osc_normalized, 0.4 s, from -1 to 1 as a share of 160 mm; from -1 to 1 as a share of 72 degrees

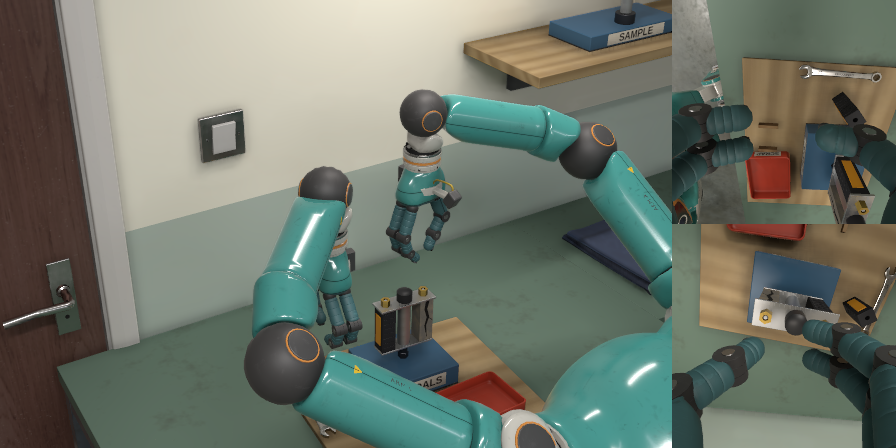R 479 0 1144, -1 1 -100, 0 100 1, 26, tips 0 -22 144, 12 21 146, -12 21 146. L 434 233 1109, -1 0 -100, 97 -25 -1, 38, tips 0 29 130, 12 -27 130, -12 -27 130. Base. Camera -486 998 1962, 67 -57 -49, -65 -76 -1

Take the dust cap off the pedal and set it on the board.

[0.000, 0.000, 0.000, 0.000, 0.000, 0.000, 0.47, 0.000, 0.000, 0.000, 0.000, 0.000, 0.000, 0.000, 0.000, 0.000, 0.000, 0.000, 0.000, 0.000, 0.000, 0.000, 0.29, 0.000, -0.002, -0.002, 0.000, -0.004, -0.005, 0.000, -0.004, -0.005, 0.092, 0.079, 0.000]
